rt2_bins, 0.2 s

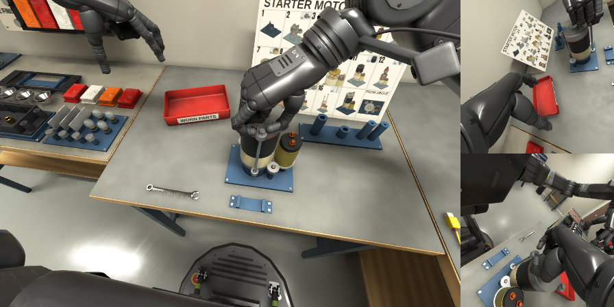R 345 7 1018, -5 11 -99, -39 91 12, 7, tips 17 31 106, 18 62 108, 6 43 73, -10 41 63, -21 40 56. L 458 277 1064, 0 -1 -100, -57 82 -1, 94, tips 15 8 124, 24 -101 125, 6 -102 125, -10 -41 66, -21 -39 59. Base. Camera 140 15 1266, 53 12 -84, 17 -98 -2

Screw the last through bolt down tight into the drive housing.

0 127 129 128 128 128 199 237 128 128 128 128 128 128 128 128 128 128 128 129 128 128 129 128 128 128 128 128 128 4 128 128 128 128 128 128 128 128 128 128 128 128 128 128 128 128 128 128
